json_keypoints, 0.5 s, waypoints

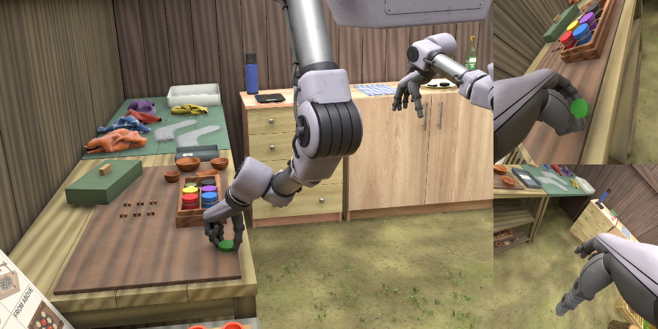R 430 -330 245, 0 0 -100, 100 0 0, 96, tips 15 -12 123, 26 105 124, 5 106 125, -16 106 122, -40 102 103. L 223 328 29, 0 0 -100, -85 -52 0, 37, tips 15 -20 124, 23 -73 125, 5 -72 125, -11 -40 64, -27 -38 57. Base. Camera -873 622 600, 90 -29 -31, -32 -95 -5
{"right": {"points": [429.7, -330.0, 364.7, 372.0, -330.1, 244.5, 488.0, -330.4, 244.8], "thumb": [15.0, -12.1, 123.1], "index": [25.9, 105.4, 124.4], "middle": [5.0, 106.3, 125.3], "ring": [-16.1, 106.2, 121.7], "little": [-39.7, 102.0, 103.2]}, "left": {"points": [223.3, 328.5, 149.2, 198.7, 313.4, 29.3, 247.0, 342.9, 29.1], "thumb": [14.6, -20.5, 124.0], "index": [22.8, -72.6, 124.8], "middle": [5.0, -71.7, 125.0], "ring": [-11.4, -40.3, 63.6], "little": [-27.1, -37.9, 57.4]}, "base": [0.0, 0.0, 0.000]}

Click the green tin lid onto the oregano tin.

{"right": {"thumb": [15.0, -12.0, 123.1]}, "left": {"points": [247.9, 330.9, 226.2, 230.0, 319.8, 106.3, 265.0, 341.2, 106.1], "thumb": [19.2, -58.1, 110.2], "index": [20.8, -51.6, 119.5], "middle": [5.0, -52.6, 117.8], "ring": [-11.4, -40.3, 59.3], "little": [-27.2, -38.3, 53.6]}}
